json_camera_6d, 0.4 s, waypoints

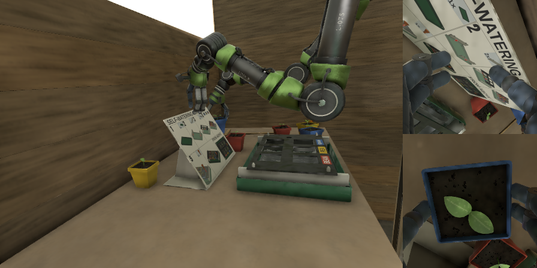R 89 -88 1254, 3 92 38, 95 -14 28, 80, tips 0 -48 146, 12 48 147, -12 49 147. L -27 -102 835, -12 87 48, -45 -48 76, 41, tips 0 29 145, 12 -28 147, -12 -28 147. Base. Camera 356, -9 -97 -22
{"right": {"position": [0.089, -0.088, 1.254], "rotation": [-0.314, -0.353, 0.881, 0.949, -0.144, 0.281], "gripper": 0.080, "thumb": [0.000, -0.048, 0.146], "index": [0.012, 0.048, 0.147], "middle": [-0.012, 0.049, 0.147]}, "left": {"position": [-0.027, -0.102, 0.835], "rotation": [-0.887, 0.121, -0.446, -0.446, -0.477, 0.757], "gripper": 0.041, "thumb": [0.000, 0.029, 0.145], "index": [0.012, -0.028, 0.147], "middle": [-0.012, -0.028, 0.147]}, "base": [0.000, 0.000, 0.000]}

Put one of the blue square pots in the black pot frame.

{"right": {"position": [0.148, -0.133, 1.146], "rotation": [-0.561, -0.296, 0.773, 0.828, -0.192, 0.527], "gripper": 0.065, "thumb": [0.000, -0.037, 0.146], "index": [0.012, 0.038, 0.147], "middle": [-0.012, 0.039, 0.147]}, "left": {"position": [-0.027, -0.102, 0.835], "rotation": [-0.887, 0.120, -0.447, -0.446, -0.478, 0.757], "gripper": 0.041, "thumb": [0.000, 0.030, 0.145], "index": [0.012, -0.029, 0.147], "middle": [-0.012, -0.029, 0.147]}, "base": [0.000, 0.000, 0.000]}
